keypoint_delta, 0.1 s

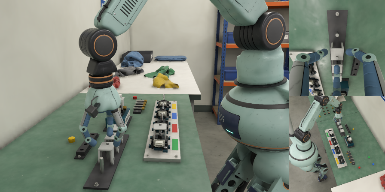R -108 288 614, 1 100 6, -81 -2 59, 54, tips 0 -35 147, 31 17 147, -30 17 147. Base. Camera 364, 0 27 96, 100 2 0

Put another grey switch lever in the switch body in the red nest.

R499512501496500503504500497t500500500i500500500m500500500 B500500500
